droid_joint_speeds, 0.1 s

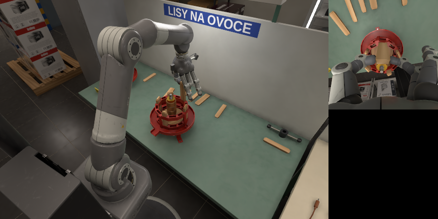R joints -8 27 -8 87 -19 78 95, 647 21 275, 0 -1 -100, -46 -89 1, 31, tips 0 -29 158, 30 108 170, 0 25 161, -30 109 169. Torso joints 725. Base. Camera -100 -361 926, 59 41 -70, 51 -86 -7

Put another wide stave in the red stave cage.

[0.00, 0.01, 0.00, 0.03, 0.02, -0.05, 0.02, 0.89, 0.000, 0.000, 0.000, 0.000, 0.000, 0.000, 0.000, 0.000, 0.000, 0.000, 0.000, 0.000, 0.000, 0.000, 0.000, 0.00]
